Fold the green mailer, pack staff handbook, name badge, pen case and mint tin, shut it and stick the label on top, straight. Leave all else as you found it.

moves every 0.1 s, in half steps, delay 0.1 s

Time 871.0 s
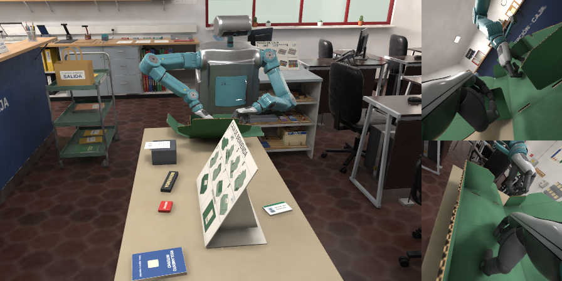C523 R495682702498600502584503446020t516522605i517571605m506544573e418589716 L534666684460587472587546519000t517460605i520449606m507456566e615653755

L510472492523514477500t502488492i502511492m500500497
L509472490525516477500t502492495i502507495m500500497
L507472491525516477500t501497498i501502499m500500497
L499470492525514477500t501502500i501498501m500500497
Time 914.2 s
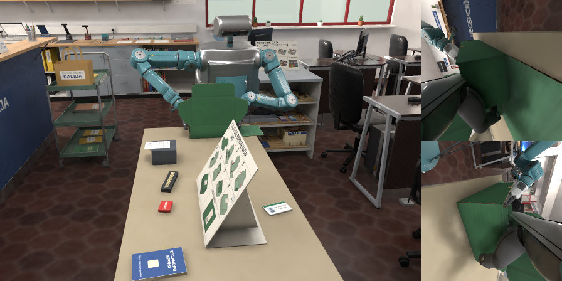C523 R473671694507572431599500510044t515518624i521578625m504576625e398586747 L531675698507563422600500509000t517465607i520451606m507453566e617656761

Rt500504500m500495500
R495504498t500503500i501500500m500495500
Rt500503500m500499500
R495504498t500503500m500501499
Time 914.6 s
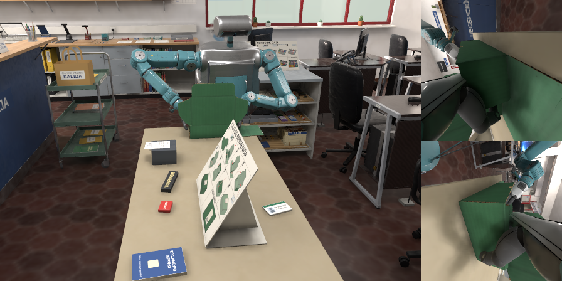C523 R472671693507572431599500510037t515523624i521579625m504571626e397587748 L531675698507563422600500509000t517465607i520451606m507453566e617656761

R495504498t500503500
R495504498t500503500
R495504498t500503500m500500501
R495504498t500503500m500501500
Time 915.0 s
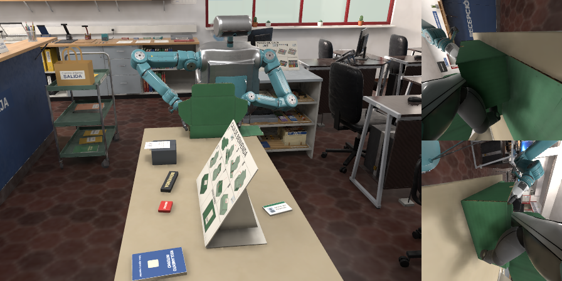C523 R471672693507572431599500510035t516526624i522579625m504573625e397588748 L531675698507563422600500509000t517465607i520451606m507453566e617656761

R495504498
R495504498t499502500i499500500
R495504498t499502500
Rt500502500 Lt504479487m500501498
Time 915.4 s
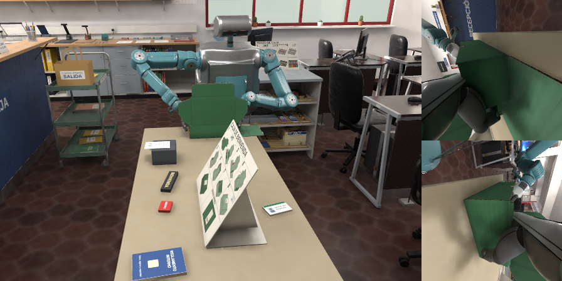C523 R470672693507572431599500510033t515529624i521580625m504575625e397588749 L531675698507563422600500509000t517465607i520451606m507453566e617656761

Rt500502500m500500501
Rt500502500
hold
Rt500502500
Rm500500499
hold
Rt500501500
Rt500502500
hold
Rt500502500
